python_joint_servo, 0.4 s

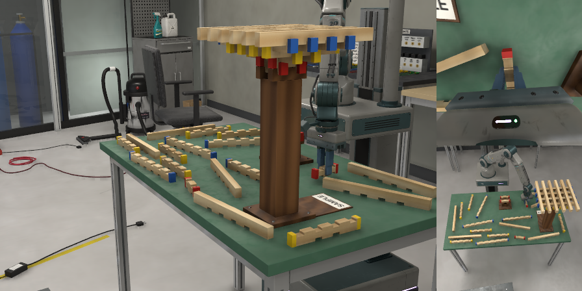R joints -49 46 0 103 0 30 39, 395 390 810, 0 1 -100, 19 -98 -1, 17. Torso joints 529. Base. Camera 1345 1601 1293, -43 -87 -26, -89 45 -1
arm.servo_j([-0.856, 0.803, 0.006, 1.801, -0.008, 0.529, 0.679])
arm.gripper.move(0.017)
torso.move(0.529)
base.move(0.000, 0.000, 0.000)

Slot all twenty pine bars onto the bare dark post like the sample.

arm.servo_j([-0.793, 0.596, 0.001, 1.945, 0.002, 0.597, 0.647])
arm.gripper.move(0.000)
